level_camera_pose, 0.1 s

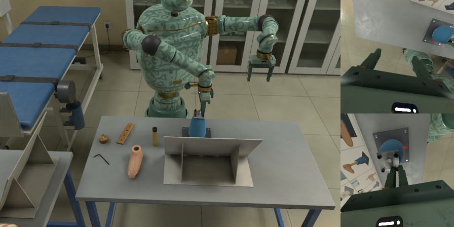R 180 961 1240, 2 100 -1, -6 1 100, 8. L 449 805 1290, 0 100 -1, -100 0 3, 85. Base. Camera 1868, 1 62 78, 100 -1 0
R545740560502600499494501600008 L612701573500600499400500503085 B500500500

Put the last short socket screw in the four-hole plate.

R545741560502600499495501600000 L612701572
